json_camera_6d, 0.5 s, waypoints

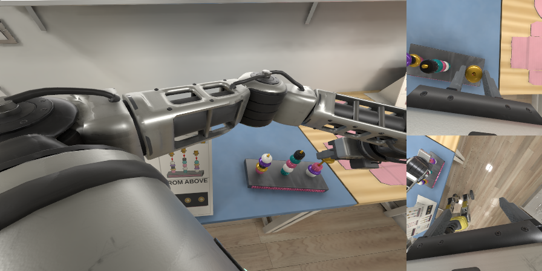R 437 52 -56, 0 67 74, 72 51 -47, 110. L 386 63 447, 4 30 95, 100 5 -5, 38. Base. Head 44 48. Camera 516, 0 -67 -74
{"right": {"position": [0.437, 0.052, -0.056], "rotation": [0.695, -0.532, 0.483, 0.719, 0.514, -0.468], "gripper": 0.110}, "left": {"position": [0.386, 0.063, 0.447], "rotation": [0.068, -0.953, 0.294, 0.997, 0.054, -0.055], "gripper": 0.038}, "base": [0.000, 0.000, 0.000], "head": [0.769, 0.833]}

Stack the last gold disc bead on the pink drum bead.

{"right": {"position": [0.437, 0.052, -0.056], "rotation": [0.696, -0.532, 0.483, 0.718, 0.515, -0.468], "gripper": 0.110}, "left": {"position": [0.386, 0.088, 0.474], "rotation": [0.071, -0.953, 0.294, 0.997, 0.060, -0.047], "gripper": 0.050}, "base": [0.000, 0.000, 0.000], "head": [0.767, 0.832]}
